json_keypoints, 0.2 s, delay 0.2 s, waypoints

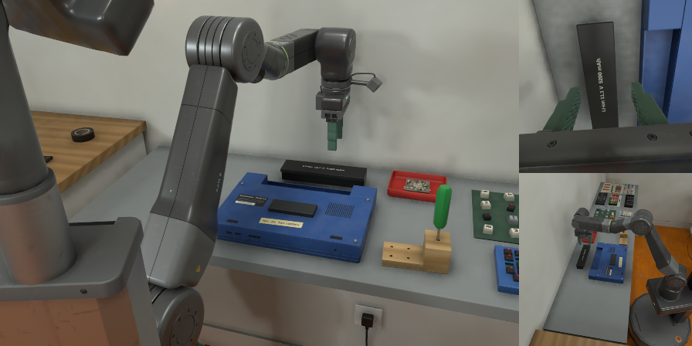R 589 -343 944, -1 0 -100, -95 32 1, 60. Base. Camera -486 -192 1438, 88 3 -47, 0 -100 -5
{"arm": {"points": [589.3, -343.1, 1063.8, 626.5, -355.4, 943.6, 550.8, -330.1, 944.0]}, "base": [0.0, 0.0, 0.000]}

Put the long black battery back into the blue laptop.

{"arm": {"points": [602.2, -335.1, 1059.0, 639.5, -348.7, 938.9, 563.9, -322.7, 939.1]}, "base": [0.0, 0.1, 0.000]}
